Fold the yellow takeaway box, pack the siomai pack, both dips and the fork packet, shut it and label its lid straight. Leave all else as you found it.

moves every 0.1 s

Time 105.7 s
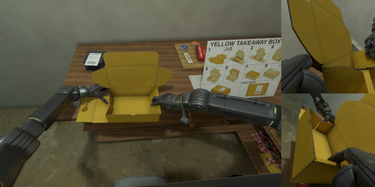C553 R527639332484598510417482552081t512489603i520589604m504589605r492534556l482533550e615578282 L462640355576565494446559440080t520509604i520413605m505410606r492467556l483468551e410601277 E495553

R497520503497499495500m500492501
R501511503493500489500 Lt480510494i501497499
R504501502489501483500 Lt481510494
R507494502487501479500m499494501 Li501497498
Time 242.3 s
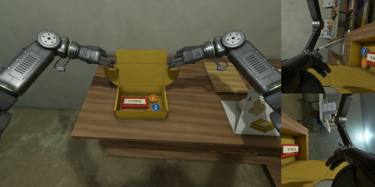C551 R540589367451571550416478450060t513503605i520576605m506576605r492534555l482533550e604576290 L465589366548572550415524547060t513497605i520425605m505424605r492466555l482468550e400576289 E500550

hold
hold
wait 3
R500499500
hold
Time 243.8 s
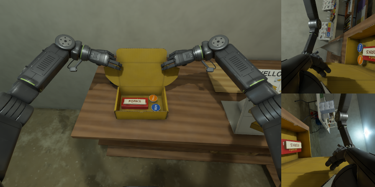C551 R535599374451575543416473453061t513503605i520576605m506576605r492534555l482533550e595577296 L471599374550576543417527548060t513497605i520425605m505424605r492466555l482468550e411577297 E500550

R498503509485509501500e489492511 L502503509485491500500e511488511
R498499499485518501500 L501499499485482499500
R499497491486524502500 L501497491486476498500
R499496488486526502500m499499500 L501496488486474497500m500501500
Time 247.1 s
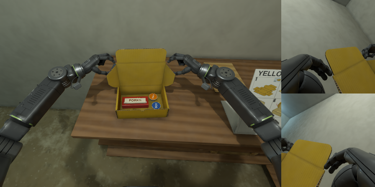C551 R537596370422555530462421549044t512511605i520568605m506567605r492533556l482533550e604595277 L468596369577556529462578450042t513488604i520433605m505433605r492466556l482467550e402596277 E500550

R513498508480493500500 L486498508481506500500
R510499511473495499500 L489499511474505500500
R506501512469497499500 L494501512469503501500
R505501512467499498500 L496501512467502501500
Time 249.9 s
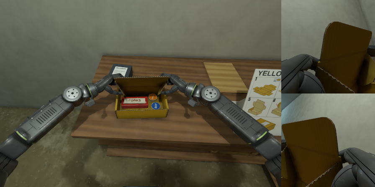C551 R524611354422560517466436569047t513510604i520570605m506569605r491534555l482533550e605600268 L481611354578561518466564431046t513490604i519432605m505431605r492466556l482467550e400601268 E500550

R501506498509487489500t499487501i499508501m500513500r501501501 L498505496509510511500t498512500i500487500m500488500
R501509498513482485500t500483500i499515500m500516500r501500501 L498508494514515517500t499518499i500482499m500484500
R502510498514479483500t501479496i499515499m500515500 L498510492515517519500t500521496i500487499m500485500
R502509495513482480500t501484494i500510498 L499509490513513522500t501517495i500494500m500490500
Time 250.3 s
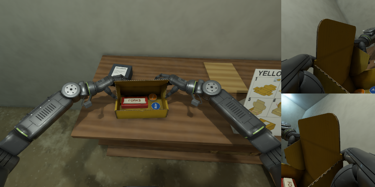C551 R525614353429569513445435552081t512492604i519585605m506585606r492534555l482533550e603600271 L480614352569571516446565446080t511508603i519414605m505415605r492466555l482467550e400600270 E500550

R502507492511488476500t501489495i500505499 L500507488509508526500t502509496i501496500
R502506488509494472500t501494497e518471511 L500505486507502529500t501501500
R502504486508499470500t502503502i501502499 L500504484505499530500t500495503
R503504485506501470500t500507504 L499505484503498529500
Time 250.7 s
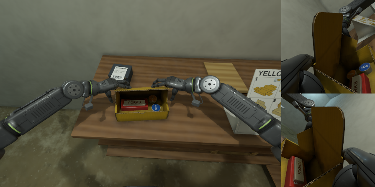C551 R526617350457589517420454538081t514483601i520590604m506589605r492534556l482533550e608592275 L479617347540589521422545455080t513514602i520410604m505411605r492466556l482467550e395590273 E500550

R503505485504502471500r500500499 L498506485501497527500
R503508485500502475500t499505502 L498509486498498524500t500498501i501502501
R504511485496502479500i500498501 L497511486494498520500e503492511
R504514485492502483500 L497513485491498516500
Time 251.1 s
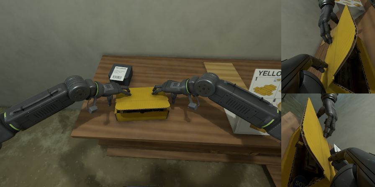C551 R529621344485597517411479540081t513489603i520591603m506589605r492534555l482533550e611585278 L477621342513598518415520452080t512511603i520409604m505411605r492466556l482467550e394586277 E500550

R504515486491502485500i500497501 L497514485490498514500i500503501
R503512489493501489500i500496501 L499511489493499510500
L499507493496500505500i500503501
Li500503501
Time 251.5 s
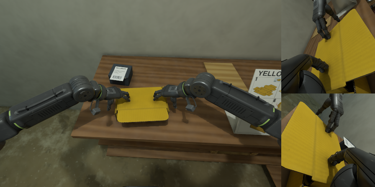C551 R530624341496599510410492542081t513490603i520589604m506590605r492534555l482533550e609584280 L477624339503599510414508450080t513511603i520410604m505411605r492466556l482467550e395585279 E500550

R500500498
hold
Ri500497501
Ri500496501
Ri500495502 L501496502499500501500
Ri500494502 L505485512497499502500
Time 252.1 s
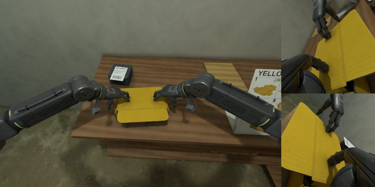C551 R530624341497599510410493542081t513490603i520587605m506590605r492534555l482533550e609584280 L476624339503600509414507450080t512511603i520411604m505410605r492466556l482467550e396585279 E500550

Ri500493502 L511477524494498503500
L521480535489496504500i500499500
L529489541484494506500
L534496543482493507500i500498499e560487549
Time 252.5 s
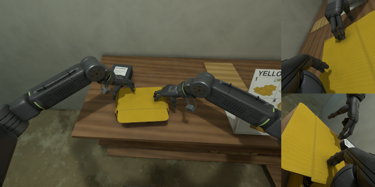C551 R530624341497599510410493542081t513490603i519585605m506590605r492534555l482533550e610584280 L482619349498600497416497446080t512511603i520412605m505410605r492466556l482467550e407583292 E500550

Ri501495501 L536499543481492507500e564475548
L535500542482492507500e568464545
Ri500495501 L530499538484493507500e567462536
Ri500495501 L519498525491495505500e547472522
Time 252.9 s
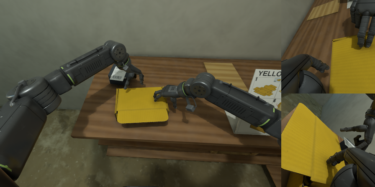C551 R530625341496599510410493542081t513490603i520584606m506590605r492534555l482533550e609584280 L494619363491596473422476442080t512511603i520414605m505410605r492466556l482467550e429573307 E500550

Le524487510
L501498502
Ri499495501
hold
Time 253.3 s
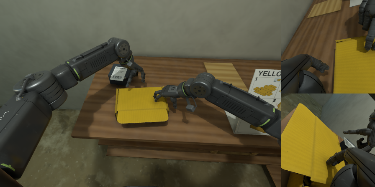C551 R530624341496599510410493542081t513490603i520582606m506590605r492534555l482533550e609584280 L496618367489595470424473441080t512511603i520414605m505410605r492466556l482467550e435569309 E500550

L500500499500500500500
hold
R496501488501500499500 L500503498
R490501474504500499500 L499508497
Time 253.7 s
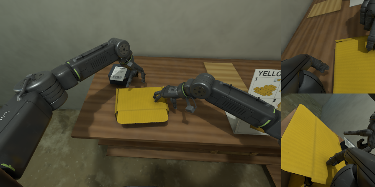C551 R530625340497599510410493542081t513490603i519581606m506590605r492534555l482533550e609584279 L496619366489595470424473441080t512511603i520414605m505410605r492466556l482467550e435569309 E500550

R485501461506500498500 L499513496501499499500
R484501456507501498500 L499515495
R483501455507501498500 L499515496
R483502455506500498500i501499500 L498515496501500499500
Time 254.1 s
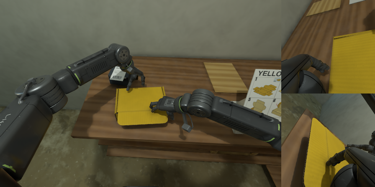C551 R525625327499598518410491543081t513490603i519579607m506590605r492534555l482533550e612587274 L496624366490595470424474440080t512511603i520414605m505410605r492466556l482467550e434572309 E500550

R483502455506500498500 L499516496
R484502456507500498500i501501500 L499516496501500499500
R487505466i501501500 L499512496
R493510480 L499507497501500499500i501497499
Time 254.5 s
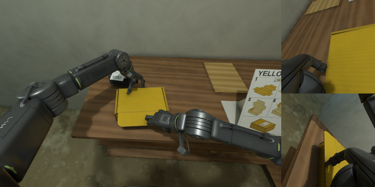C551 R519626311501597526410490542081t513490603i519580606m506590605r492534555l482533550e611592269 L496629365492595471424475440080t512511603i519413605m505410605r492466556l482467550e434575308 E500550

R497515492 L499502498501500499500i501496499
R499517497 L499501498502500499500
R499519500 Li501497499
R500522503i501500500 Li501500500
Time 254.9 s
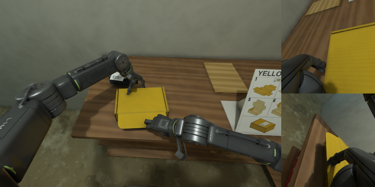C551 R519632311501597526410489542081t513490603i520581606m505590605r492534555l482533550e611594267 L496630365492596473424477440080t512511603i520409604m505410605r492466556l482467550e432576307 E500550

R499522506 L499499499i500501501
R500522509500500499500i500505499
R499520507i500508498
R500520502 L499499500499500500500
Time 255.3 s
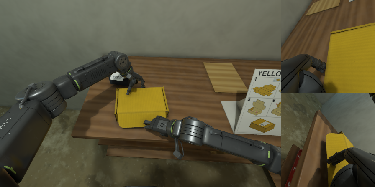C551 R519639313500596527410488541081t513490603i520586605m506591604r492534555l482533550e610596266 L495630365492596473424477440080t513511603i520411604m505410605r492466556l482467550e432576307 E500550

R500520498i500504499
R501519496 L500499500498500501500
R501506499 L501498501496501504500
R500486504m498499501 L502496502492502508500e526486509
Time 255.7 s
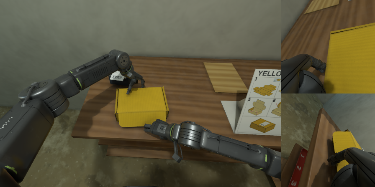C551 R519643312501596526410489541081t513490603i520589604m507588605r492534555l482533550e609598264 L496630365490595469424473441080t513511603i519411604m505410605r492466556l482467550e434575308 E500550

R499472509 L502494502491504510500e533482510
R499470513m497502500 L502494501492504509500i502500500e533481510
R499474515m496504500 L502495500494505508500
R499476516 L501496500494505507500
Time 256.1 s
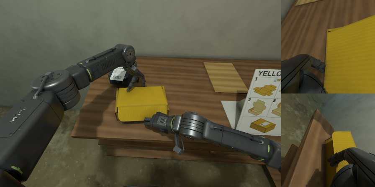C551 R519634316501597526409490541081t513490603i520589604m508586606r492534555l482533550e609595269 L496628366479590461425459447080t513511603i517409603m505410605r492466556l482467550e445569311 E500550

R498479520m495505499 L501496499495505506500i504502501
R498482525m495505499 L500497499497504504500i504503501
R496487521499506502500m495505499 L500498498i505504501e513494502
R493492512498513504500m496505499
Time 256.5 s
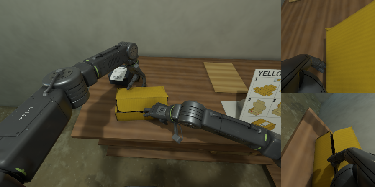C551 R518629322501597526410490543081t513490603i520589604m505589606r492534555l482533550e607593274 L496627366473587459426454451080t513511603i519408603m505410605r492466556l482467550e452567311 E500550

R491496502498518506500 L499500497i505505502
R490499498497521506500e487518498 L499501496501500499500
R490500496497521507500m499503499 Li503505502
R490500497497521507500 L499501497501499498500i502505502
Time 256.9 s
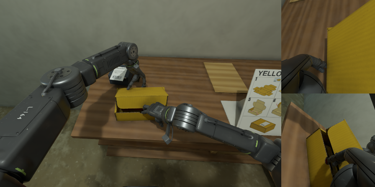C551 R515628323499598521425485565081t513490603i520589604m504589606r492534555l482533550e603599273 L496627366474588459426455451080t512512603i521410604m505410605r492466556l482467550e451567311 E500550

R490500497497521507500m500504498 L499502497i502505502
R490499497497521506500 Lt501498501
R492499496497516505500 L498505496501499498500i501505502
R495500497499509502500 L498509496502498497500
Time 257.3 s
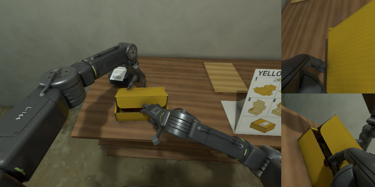C551 R512628321496598518443483580081t513490603i520589604m505590605r492534555l482533550e597606271 L496628366476588460426457449080t512513602i521411604m505410605r492466556l482467550e450567311 E500550

R498501497m499504499 L497513495503498496500i501504501
R499500498 L498516495503498496500t502495502
R499499499500500500500m499505499 L497514495503498496500t502491503i500501500
R499499500 Lt501486505
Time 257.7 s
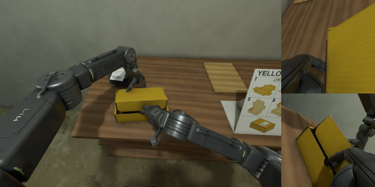C551 R511629321496598518444483581081t513490603i520589604m506588605r492534555l482533550e596607271 L496631366479590462426460446080t514520599i521414605m505410605r492466556l482467550e446569311 E500550

L498508497t500483507i500499500
Rm499507499 L499507498501500498500t499482506i500499500
Rm499508498 L499507499t499480507
Lt499478507
